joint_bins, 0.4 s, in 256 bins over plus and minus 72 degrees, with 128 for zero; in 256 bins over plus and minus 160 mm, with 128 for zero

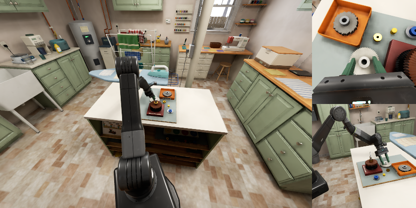R joints 12 58 70 -38 54 -74, 643 -289 42, -4 -49 -87, -100 9 0, 52. Torso joints 481. Camera -89 -30 669, 70 -26 -67, -35 -94 0

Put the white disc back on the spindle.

128 128 128 128 128 128 0 128
